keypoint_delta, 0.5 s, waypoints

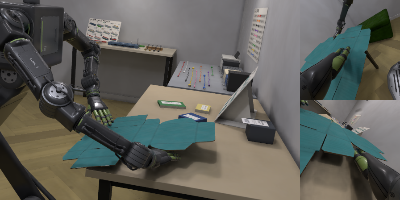R 84 563 1118, 20 91 36, 48 -42 77, 30, tips 56 104 74, 27 144 97, 4 153 102, -17 142 102, -40 121 88. L -187 539 1453, 10 98 -19, -46 21 86, 30, tips 56 -104 74, 27 -143 97, 4 -154 102, -18 -144 98, -39 -121 88. Base. Camera 1293, 3 26 97, 99 -11 0

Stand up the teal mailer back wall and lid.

R502498507504499501498502495t500500500i500499500m500500500r499503496l499502497 L572527458506498490514497507t500500501i500500500m500499499l499498497 B500500500
